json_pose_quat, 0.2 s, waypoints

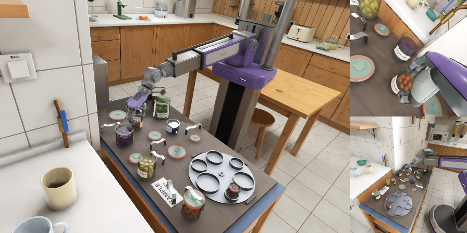R 759 -131 67, -1 0 -100, 100 0 -1, 45, tips 15 14 122, 24 75 123, 6 74 123, -8 30 72, -17 31 63. Base. Camera 1367 521 674, -69 -49 -54, -63 77 11
{"arm": {"position": [0.759, -0.131, 0.067], "rotation": [0.002, -0.707, -0.707, 0.003], "gripper": 0.045, "thumb": [0.015, 0.014, 0.122], "index": [0.024, 0.075, 0.123], "middle": [0.006, 0.074, 0.123], "ring": [-0.008, 0.030, 0.072], "little": [-0.017, 0.031, 0.063]}, "base": [0.000, 0.000, 0.000]}

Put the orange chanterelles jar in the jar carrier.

{"arm": {"position": [0.759, -0.130, 0.076], "rotation": [0.001, -0.707, -0.707, 0.002], "gripper": 0.030, "thumb": [0.017, 0.039, 0.116], "index": [0.023, 0.065, 0.121], "middle": [0.006, 0.062, 0.120], "ring": [-0.008, 0.029, 0.069], "little": [-0.016, 0.030, 0.060]}}
